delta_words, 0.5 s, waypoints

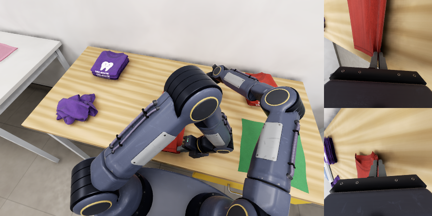R 172 698 622, -49 79 37, 79 59 -20, 3. L 84 702 244, -57 81 15, 79 59 -20, 4. Base. Head 14 56. Camera 1551, 0 83 56, 100 0 0

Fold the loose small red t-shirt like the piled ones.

R right 17 down 2 near 4 tipleft 2 close 3 L right 14 down 2 near 3 tipleft 1 close 4 B500500500
